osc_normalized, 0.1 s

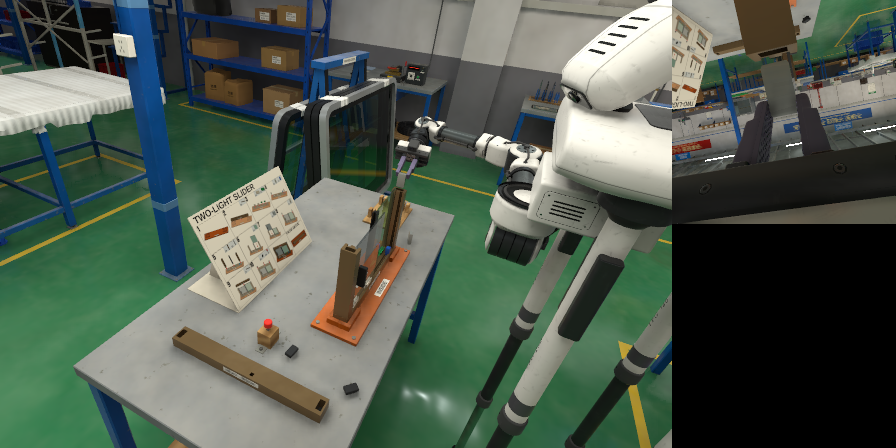R 591 -294 317, -4 90 -43, -100 -4 0, 24. Base. Camera 304 825 804, 35 -77 -53, -88 -46 9

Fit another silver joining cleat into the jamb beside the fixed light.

[0.005, -0.002, -0.003, -0.002, 0.010, 0.006, 1.00, 0.000, 0.000, 0.000]
